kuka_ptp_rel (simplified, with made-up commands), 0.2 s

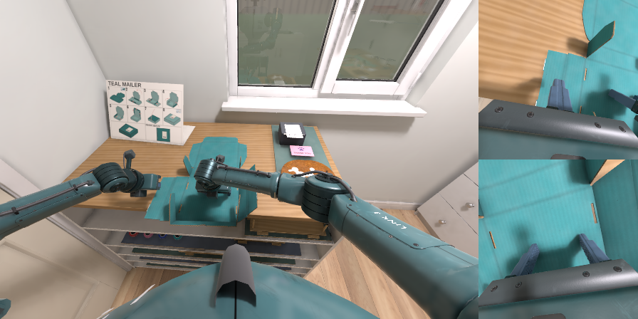R joints 61 -5 -87 62 42 -76 76, 518 77 867, 35 -3 -93, -7 -100 0, 79. L joints 45 62 -66 105 46 -51 48, 516 296 920, 55 -10 -83, -5 -99 9, 0. Torso joints 490. Base. Camera 110 -2 1423, 73 -1 -68, -1 -100 0

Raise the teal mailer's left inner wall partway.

R: GRIP(79.9)
L: PTP_REL {A1 -7.04, A2 6.47, A3 0.08, A4 7.62, A5 -11.19, A6 3.32, A7 8.67}
L: GRIP(0.6)
